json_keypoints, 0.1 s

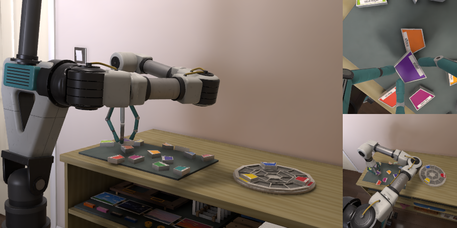R 435 5 69, 0 0 -100, 25 -97 0, 35, tips 0 -15 199, 36 21 199, -13 8 199. Base. Camera -776 -1072 494, 80 56 -19, 58 -81 4
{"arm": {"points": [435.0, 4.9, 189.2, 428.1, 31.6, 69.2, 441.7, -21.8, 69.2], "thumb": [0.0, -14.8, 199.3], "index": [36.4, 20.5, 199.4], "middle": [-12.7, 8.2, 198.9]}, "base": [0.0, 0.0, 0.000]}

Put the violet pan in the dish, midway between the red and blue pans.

{"arm": {"points": [463.0, -68.5, 190.1, 458.4, -48.9, 70.1, 467.2, -87.8, 70.1], "thumb": [0.0, -13.0, 198.7], "index": [28.7, 15.9, 198.4], "middle": [-9.3, 9.2, 198.1]}, "base": [0.0, 0.1, 0.000]}
